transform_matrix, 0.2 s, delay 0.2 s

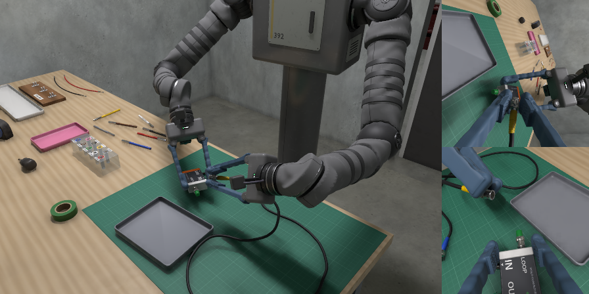R 574 -1 862, 40 60 -69, 83 -56 -1, 49. L 598 77 921, -2 -93 -37, -56 -30 77, 12. Camera 1100 510 1398, -67 -54 -51, -62 79 -3
right matrix: 0.395 0.829 0.397 0.574 0.569 -0.560 0.602 -0.001 0.721 -0.012 -0.692 0.862; gripper: 0.049
left matrix: 0.828 -0.560 -0.017 0.598 -0.222 -0.300 -0.927 0.077 0.515 0.772 -0.373 0.921; gripper: 0.012

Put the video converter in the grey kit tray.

right matrix: 0.383 0.692 0.612 0.664 0.288 -0.719 0.632 -0.005 0.878 -0.066 -0.475 0.919; gripper: 0.039
left matrix: 0.965 -0.261 0.024 0.616 -0.071 -0.348 -0.935 0.073 0.253 0.900 -0.355 0.925; gripper: 0.000
